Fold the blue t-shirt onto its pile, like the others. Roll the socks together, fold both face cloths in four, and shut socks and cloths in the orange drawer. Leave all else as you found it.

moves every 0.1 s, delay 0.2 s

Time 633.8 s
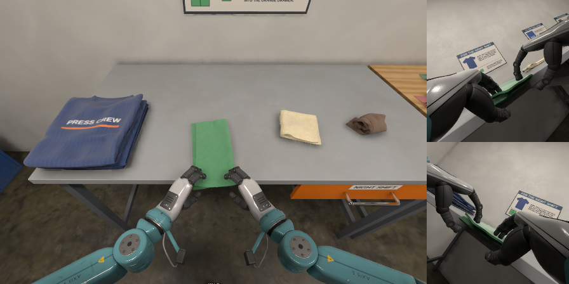C548 R513621314455566560480427565041t515519624i521574625m504576626e606597241 L490621315545566560479573435041t515480625i521426625m504422625e400601234 E500549

R499499501502500501500t500503501i500494500 L501499500503500499500t500496500i500505500
R499498501502500501500t500503500i500494500 L501498500502500499500t500496500i500506500
R499497501503500501500t500504500i500494499 L501497501502500499500t500496500i500506500
R499497502t500505500i500493500 L501497502502500499500t500496500i500506500
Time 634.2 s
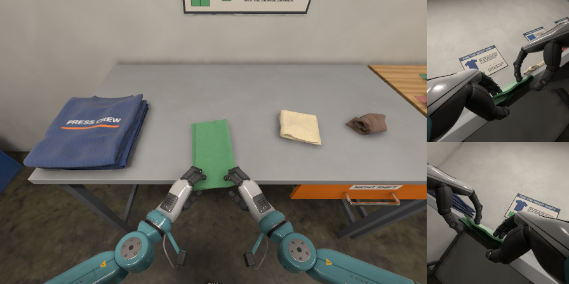C548 R513621314454563563480424562034t516523625i521569626m504576625e606597239 L490621314546563563480576438033t515475625i521430626m504423625e401602232 E500549

R500496502500500500500i500494500 L501497501501500500500t500496500i500507500m500499500
R500496501499500499500t500504500i500495500 L501496501499500501500t500496500i500507500
R499496501498500499500t499504500i500493500 L501496502498500501500t500496500i500507499
R499497501t499504500i500494500 L500497502498500501500t499496500i500508499
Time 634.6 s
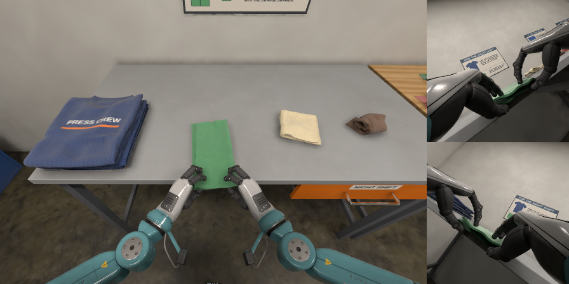C548 R513619315454562563480423561026t516528625i521562626m504576625e605597240 L491619315546562563481577439025t516470625i521437626m504422625e402602232 E500549

R499497501498500500500t500504500i500493500 L500497501498500501500t499496500i500507500
R499496501498500499500t500505500i500493499 L501496500498500500500t500495500i500506500
R499496501498500499500t500505500i500492499 L501496500498500500500t500495500i500507499
R500497501498500499500t500505500i500493499 L501497501498500501500t500494500i500508499
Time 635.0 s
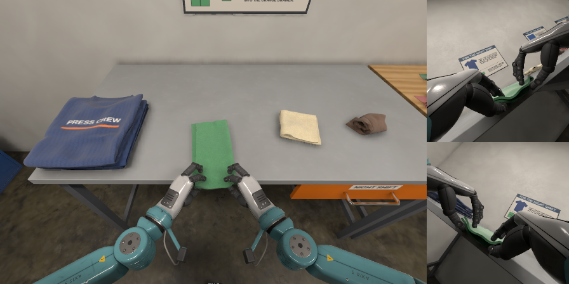C548 R512618315454564562480425563018t515532625i521555626m504576625e606597241 L491618315546564562480575437018t515466625i521444626m504422625e401602234 E500549

R500497500t500506499i500493498 L501498501t500494499i500508498
R500498500498500500500t500507499 L500498500498500501500t500492499i499504499
R500499499498500500500t500507499 L500498499t500490497i499509497m500503499
R500499499498500499500t501514495i498490496m500496499 L500499499498500500500t502475490i497519492m500509498
